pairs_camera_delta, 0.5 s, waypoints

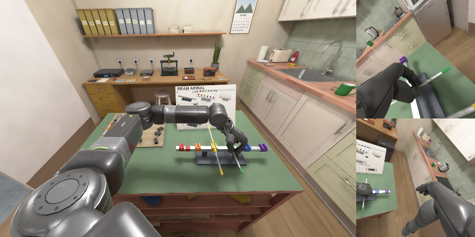R 374 -82 160, 2 79 61, 62 -49 62, 96, tips 15 -12 123, 21 106 124, 4 106 125, -13 107 122, -28 104 102. L 259 152 555, 2 81 58, -100 1 2, 6, tips 15 -36 124, 24 -56 125, 6 -58 125, -10 -43 56, -22 -42 50. Base. Head 38 36. Camera 557, -2 -79 -61

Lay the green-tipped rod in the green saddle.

R: position x=+0 y=+0 z=+0 | L: position x=+0 y=+0 z=+0 rotation rx=+0.1 ry=+0.0 rz=+0.0 grip=+4 thumb thumb_x=+0 thumb_y=+1 thumb_z=+0 index index_x=+0 index_y=-3 index_z=+0 middle middle_x=+0 middle_y=-2 middle_z=+0 ring ring_x=+0 ring_y=+0 ring_z=+0 little little_x=+1 little_y=+1 little_z=+0 | base forward=+0 left=+0 turn_left=+0.0
